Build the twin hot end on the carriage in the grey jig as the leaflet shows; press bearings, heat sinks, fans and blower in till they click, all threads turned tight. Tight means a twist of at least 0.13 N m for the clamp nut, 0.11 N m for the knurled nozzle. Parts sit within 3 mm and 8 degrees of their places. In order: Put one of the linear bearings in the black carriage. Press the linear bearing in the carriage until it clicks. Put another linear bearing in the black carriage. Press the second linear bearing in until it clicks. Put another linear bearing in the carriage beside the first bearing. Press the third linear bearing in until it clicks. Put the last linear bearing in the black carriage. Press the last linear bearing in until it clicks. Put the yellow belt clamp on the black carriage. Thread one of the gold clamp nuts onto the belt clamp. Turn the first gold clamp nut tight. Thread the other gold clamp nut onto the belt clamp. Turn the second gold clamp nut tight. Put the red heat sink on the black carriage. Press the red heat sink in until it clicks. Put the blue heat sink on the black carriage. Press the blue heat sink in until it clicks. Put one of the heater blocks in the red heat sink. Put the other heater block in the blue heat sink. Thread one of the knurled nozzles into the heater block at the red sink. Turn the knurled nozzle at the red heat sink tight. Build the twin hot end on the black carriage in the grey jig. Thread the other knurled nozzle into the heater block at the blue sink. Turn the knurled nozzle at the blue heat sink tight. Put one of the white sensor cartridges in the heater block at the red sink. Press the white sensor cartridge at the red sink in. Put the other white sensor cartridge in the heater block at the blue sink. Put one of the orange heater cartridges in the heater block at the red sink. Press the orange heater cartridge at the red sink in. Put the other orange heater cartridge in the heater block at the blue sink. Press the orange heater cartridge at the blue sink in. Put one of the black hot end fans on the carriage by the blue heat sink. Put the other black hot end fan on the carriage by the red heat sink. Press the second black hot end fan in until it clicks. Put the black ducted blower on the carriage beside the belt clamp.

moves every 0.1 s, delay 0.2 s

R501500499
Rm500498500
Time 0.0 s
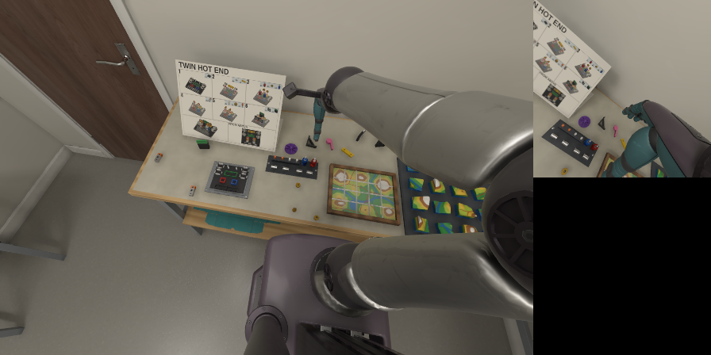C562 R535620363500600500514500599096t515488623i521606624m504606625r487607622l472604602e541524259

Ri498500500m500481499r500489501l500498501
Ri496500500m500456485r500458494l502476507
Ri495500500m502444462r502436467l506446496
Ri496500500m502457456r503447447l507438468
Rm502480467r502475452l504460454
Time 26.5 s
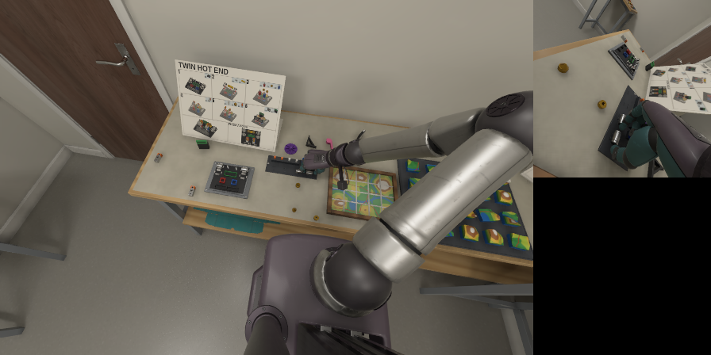C562 R541690360504598521402500518017t515524625i515570625m506543574r490540566l479539560e596564310

hold
hold
hold
hold
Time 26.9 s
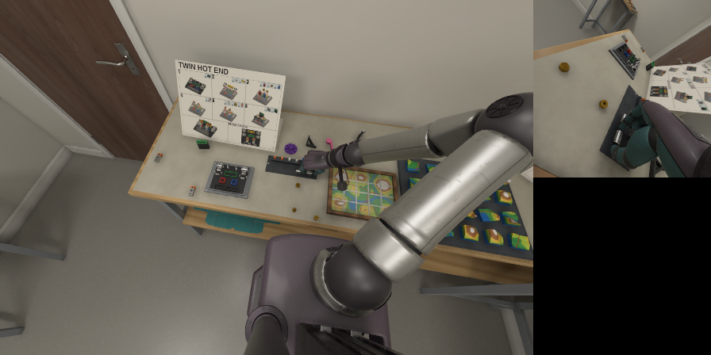C562 R542690360504598521402500518017t515524625i515570625m506543574r490540566l479539560e596565310

hold
R499500499
hold
hold
hold
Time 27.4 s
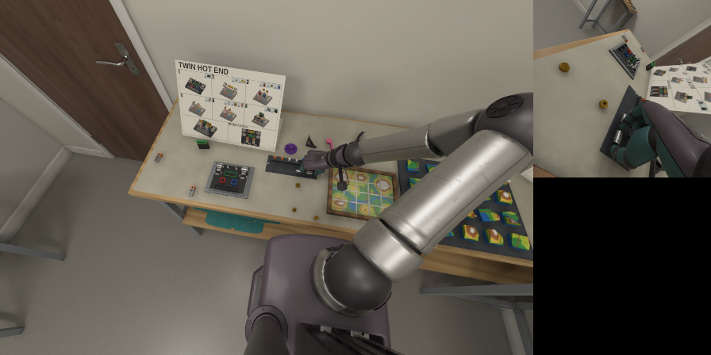C562 R542690360504598521402500518017t515524625i515570625m506543574r490540566l479539560e596565310

Rt500506500i500495500
hold
Ri500495500
Rt500505500i500495500
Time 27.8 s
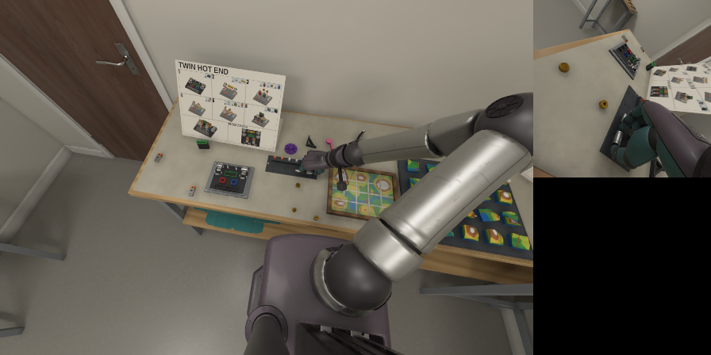C562 R541691360504598521402500518016t515525625i515569625m506543574r490540566l479539560e596565310

Rt500503499i500496499
Rt501510497i501490497m500500498r500500498l500500498
Rt501516495i502484495m500500497r500500497l500500497
Rt502517494i503484494m500500497l501500497
Rt502518495i503483495m500500497r500500497l501501497
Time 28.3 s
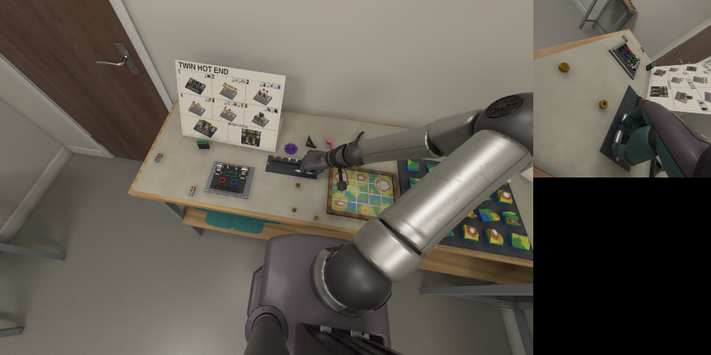C562 R541690360504598521402500518010t515529625i515565625m506543574r490540565l479539559e596565310

Rm500500497r500500497
Rt501517495m500500497l500500498
Ri502483494m500500497r500500497l500500498
hold
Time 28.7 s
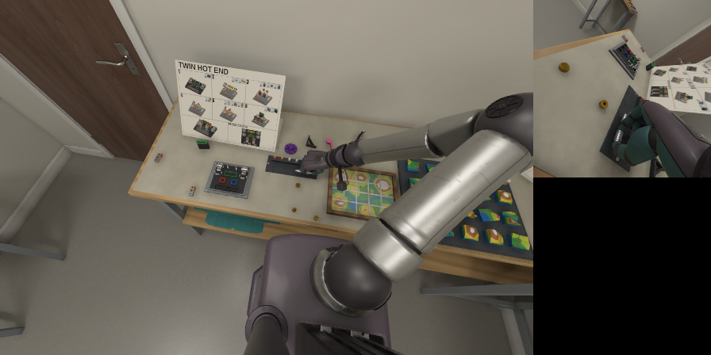C562 R541691360504598521402500518008t515531624i516564625m506543570r491540562l479540555e596565310

Rm500500497r499501497l500501498
R499498499
R497489499499500500500m500500497l500501498
R491479499
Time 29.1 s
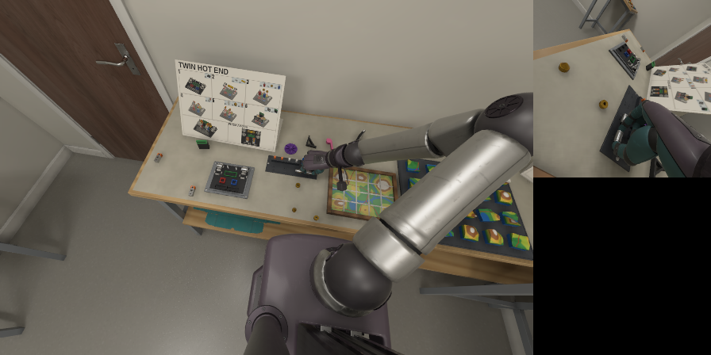C562 R541691360504598521402500518008t515531624i515564625m506543566r490540559l479540553e596565310

R476474498497500501500m500501498r500501499l500501499
R459476497496500501500
R446481496495500501500
R440486496495500501500m500501500r500501499e462488519
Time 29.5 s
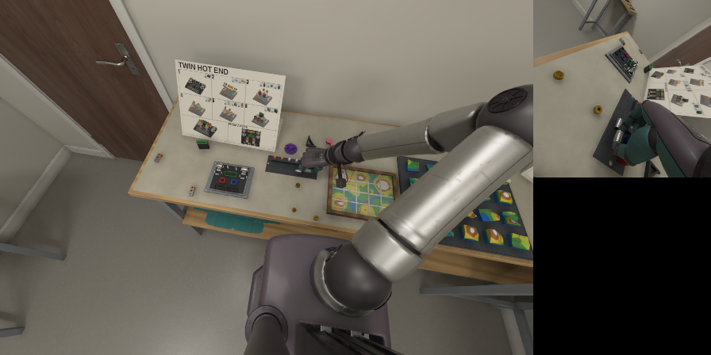C562 R538685360503598519402500518008t515531624i515564625m507544563r490541557l478541552e592560309

R438489496495500502500e461492520
R438491495495500502500e460494520
R438492495495500502500e459495519
R438492495496500501500
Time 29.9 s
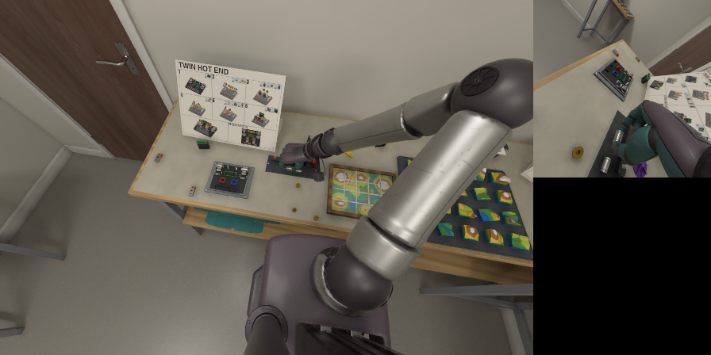C562 R521680359502599513402500518009t515531624i515564625m507545563r490542556l478542551e579555315

R438493496496500501500
R439495495495500502500
R443503496495500502500
R451512496496500502500
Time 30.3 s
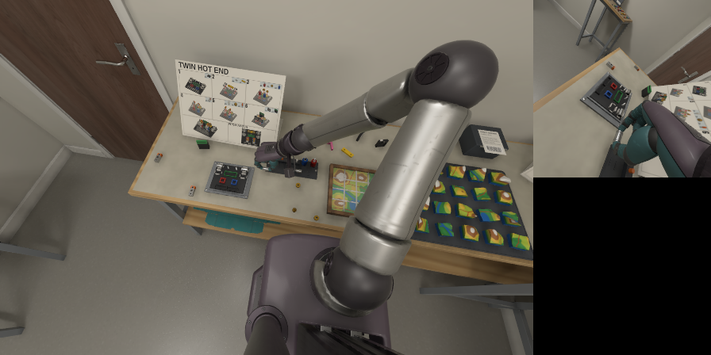C562 R495677357501600507402499518009t515531624i515564625m507545563r490542556l478542551e563553322

R468519497497500501500
R484521498
R496515499
R500507499
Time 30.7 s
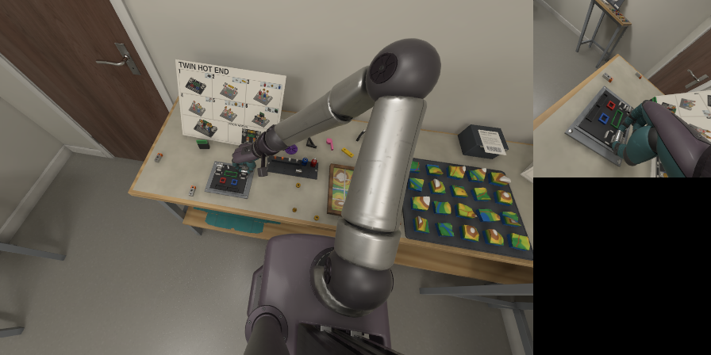C562 R480681353499600501401499516009t515531624i515564625m507545563r490542556l478542551e554558327

hold
hold
hold
hold
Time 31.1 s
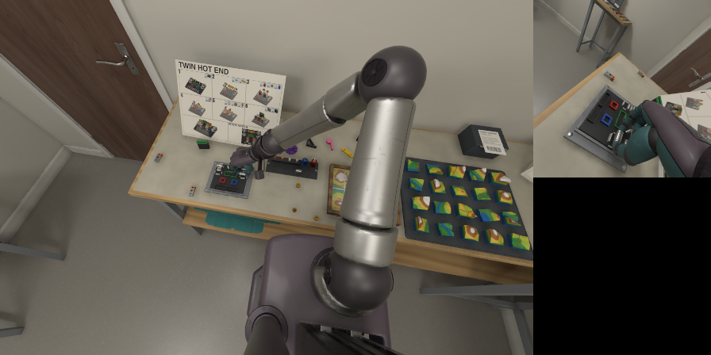C562 R478685353499600500401499516009t515531624i515564625m507545563r490542556l478542551e554562330

hold
hold
R502499499
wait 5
R501500498
R501502498
R501504498
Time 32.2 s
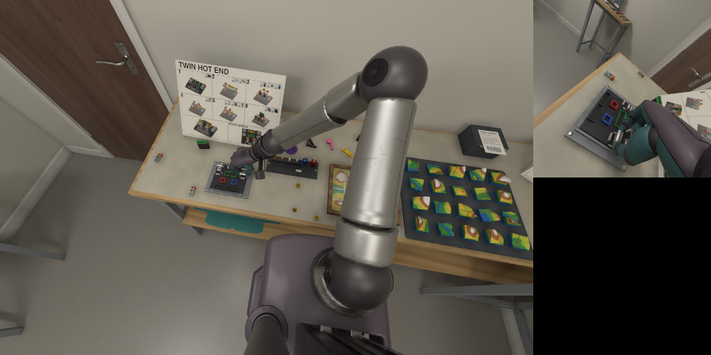C562 R479685353499600500401499516009t515531624i515564625m507545563r490542556l478542551e554562330

R501504499
R500504499
R500504499
R500504499
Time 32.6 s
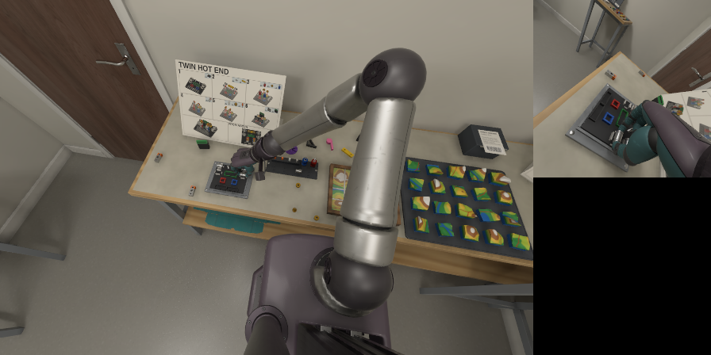C562 R479686353499600500401499516009t515531624i515564625m507545563r490542556l478542551e555563331

R501503499
hold
hold
hold
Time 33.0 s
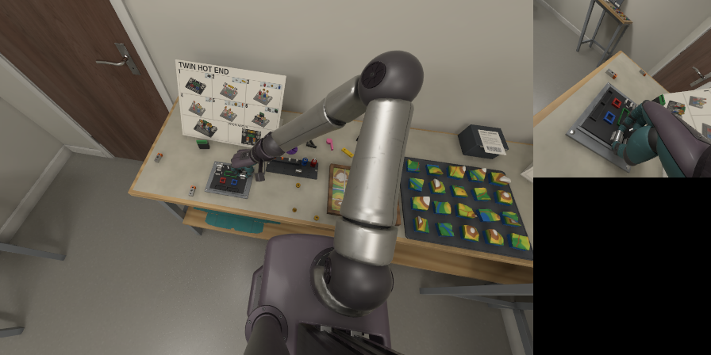C562 R479688353499600500401499516009t515531624i515564625m507545563r490542556l478542551e555565332

Rt500509498i501491498
Rt499500500i500499500
Rt500498500i500502500
Rt500496500i500504500
Rt501496500i500504500
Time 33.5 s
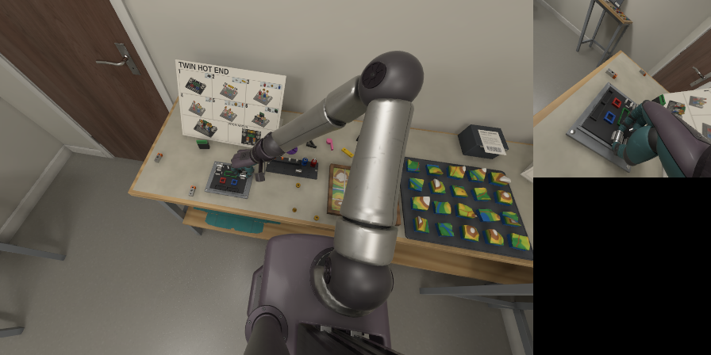C562 R479688353499600500401499516011t514529625i515565626m507545563r490542556l478542551e555565332

Ri500503500
Rt500497500i500501500m500499504r500498503l500499503
Rm500498507r500498506
Rt500499500m500498507r500498506l501498506
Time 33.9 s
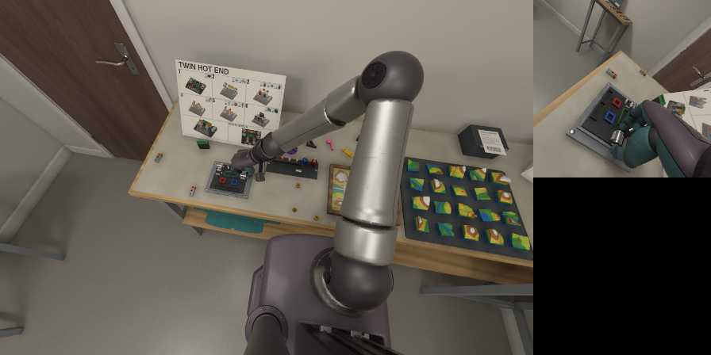C562 R479688353499600500401499516016t515526625i515569626m507545563r490542556l478542551e555565332

Rm500500506r500500503
Rm500500505r500500502l500500503
Rm500500502r500500502l500500502
R501495499m500500502l500500502
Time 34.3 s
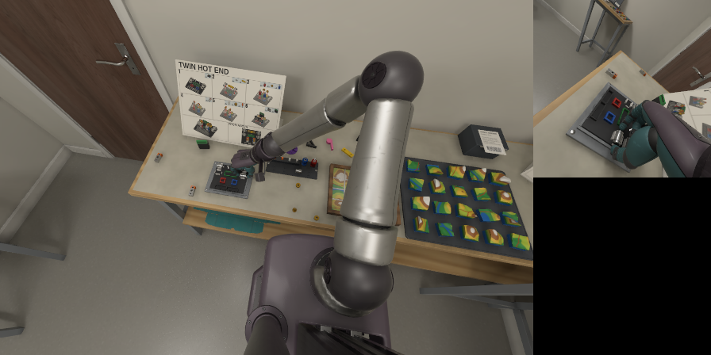C562 R479688353499600500401499516017t515524625i515569626m507543570r490540562l479539557e555565332

R502489499r500500502
R506486498r500500502
R513489497
R517495497
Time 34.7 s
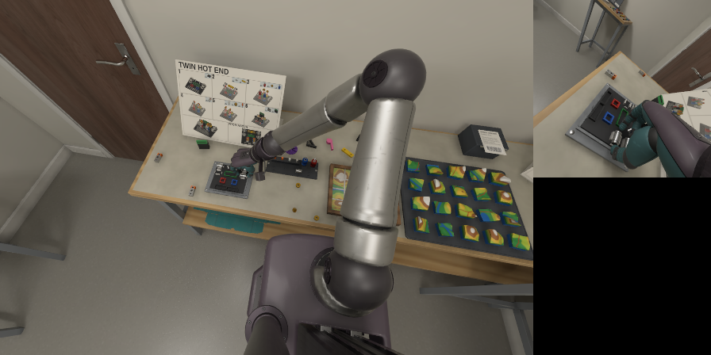C562 R479686353499600500401499517017t515524625i515569626m507543574r490540565l478539559e555564331

R515501497
R510504497
R505506498
R502507498
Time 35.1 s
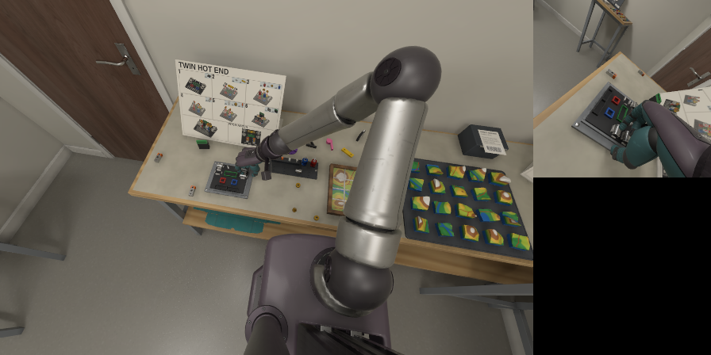C562 R481684355499600500402499518017t515524625i515569626m507543574r490540566l478540559e555561331

R501508498
R502511499500500499500i500501500
R503513499
R504515499i500502501
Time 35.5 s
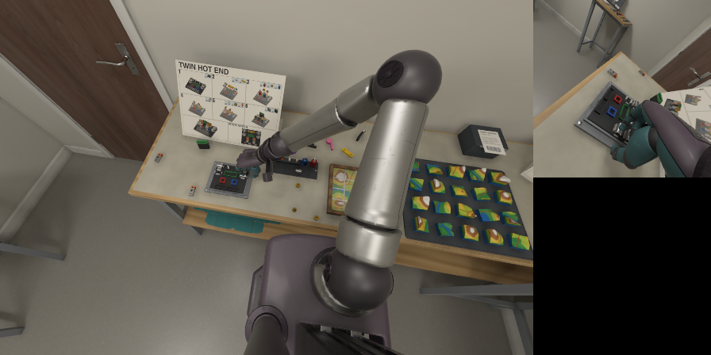C562 R481685355498600501402498518016t515524625i515568625m507543574r490540566l478540559e557563332

Ri500503502
R504514498
Ri500504502
hold
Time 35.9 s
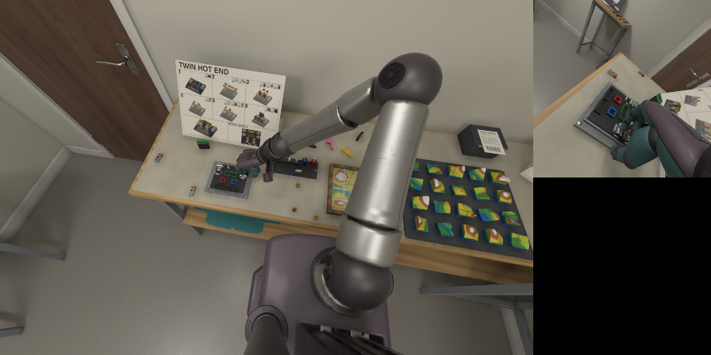C562 R481686355496600501402496517016t515524625i515567624m507543574r490540566l478540559e559564333

Ri500505503
R504510499
R503502500i500506503e483490497
R504493501
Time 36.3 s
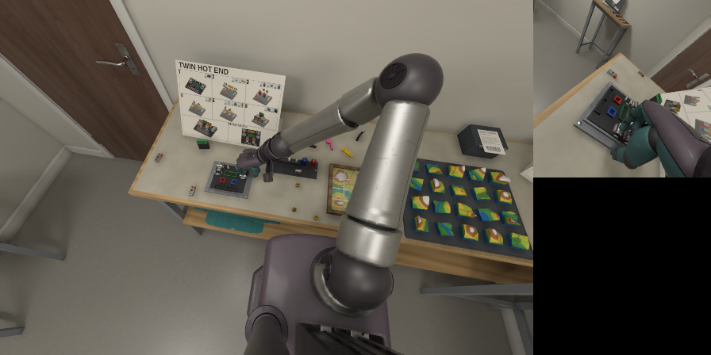C562 R481685355496600501402496517016t515524625i515567624m507543574r490540566l478540559e559565333

R504484501i500505501
R513477502
R529476502500499499500i500498499
R544482505i500496499
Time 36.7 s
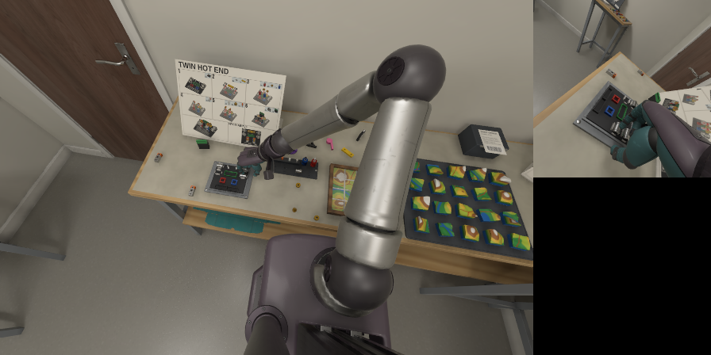C562 R485682352498600500401498516019t515524625i515573627m507543574r490540566l478540559e559560328

R554489507i500497499
R558495508500499499500i500498499e521491485
R559498508e520494487
R558499508500498500500e520497489
